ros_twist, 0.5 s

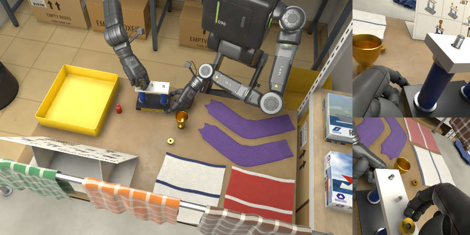R 452 -225 152, 0 0 -100, 34 94 0, 30, tips 15 24 124, 24 69 125, 6 70 125, -10 40 66, -21 39 60. L 405 -120 18, 31 -70 -64, -92 -40 0, 50, tips 15 -3 125, 16 -92 125, 6 -45 62, -10 -43 56, -22 -42 51. Base. Camera 1099 304 1173, -47 -26 -84, -50 87 1

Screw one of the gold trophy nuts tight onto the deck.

right_twist: {linear: {x: 0.001, y: -0.001, z: 0.000}, angular: {x: 0.00, y: 0.00, z: 1.29}}
right_gripper: {position: 0.030}
right_thumb: {thumb_x: 0.000, thumb_y: 0.000, thumb_z: 0.000}
right_index: {index_x: 0.000, index_y: 0.000, index_z: 0.000}
right_middle: {middle_x: 0.000, middle_y: 0.000, middle_z: 0.000}
right_ring: {ring_x: 0.000, ring_y: 0.000, ring_z: 0.000}
right_little: {little_x: 0.000, little_y: 0.000, little_z: 0.000}
left_twist: {linear: {x: 0.000, y: 0.000, z: 0.000}, angular: {x: 0.00, y: 0.00, z: 0.00}}
left_gripper: {position: 0.035}
left_thumb: {thumb_x: 0.000, thumb_y: 0.000, thumb_z: 0.000}
left_index: {index_x: 0.000, index_y: 0.000, index_z: 0.000}
left_middle: {middle_x: 0.000, middle_y: 0.000, middle_z: 0.000}
left_ring: {ring_x: 0.000, ring_y: 0.000, ring_z: 0.000}
left_little: {little_x: 0.000, little_y: 0.000, little_z: 0.000}
cmd_vel: {linear: {x: 0.000, y: 0.000}, angular: {z: 0.000}}
